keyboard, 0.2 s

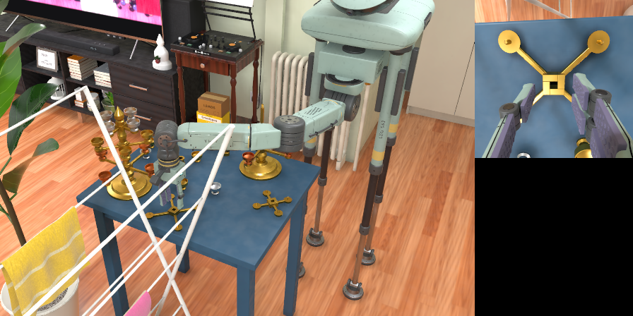R -206 991 1231, 0 100 0, -86 0 51, 45. Base. Camera 1044, 0 56 83, 100 0 0

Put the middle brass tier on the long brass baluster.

> f15
